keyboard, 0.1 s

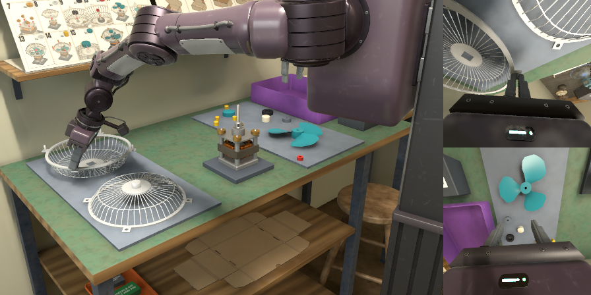R 233 395 1461, 0 100 0, -77 0 -64, 60. L -396 514 1060, -42 91 0, -2 0 -100, 5. Base. Camera 589, 0 41 91, 100 1 0

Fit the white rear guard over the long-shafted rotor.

L> r7 w1 x5
